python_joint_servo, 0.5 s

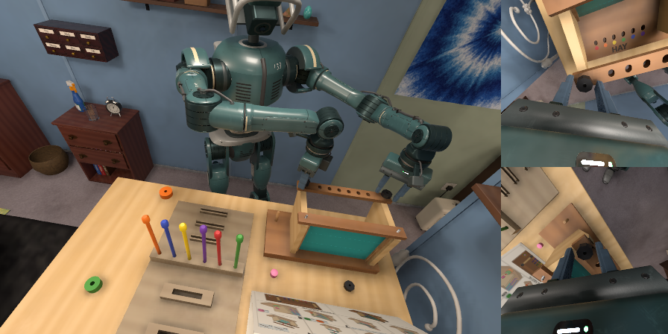R joints 98 8 -92 77 -80 91 -148, 476 21 223, -2 0 -100, -60 80 1, 41. L joints 81 27 -59 59 68 -108 149, 596 243 221, 0 1 -100, -85 -53 0, 41. Torso joints 506. Base. Camera 845 -351 719, -65 32 -69, 36 93 9
right.servo_j([1.717, 0.141, -1.614, 1.351, -1.402, 1.589, -2.577])
right.gripper.move(0.041)
left.servo_j([1.406, 0.471, -1.031, 1.037, 1.189, -1.889, 2.593])
left.gripper.move(0.041)
torso.move(0.506)
base.move(0.000, 0.000, 0.000)

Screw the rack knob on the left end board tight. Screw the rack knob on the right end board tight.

right.servo_j([1.717, 0.141, -1.614, 1.351, -1.402, 1.589, -2.578])
right.gripper.move(0.001)
left.servo_j([1.407, 0.470, -1.031, 1.036, 1.189, -1.890, 2.593])
left.gripper.move(0.001)
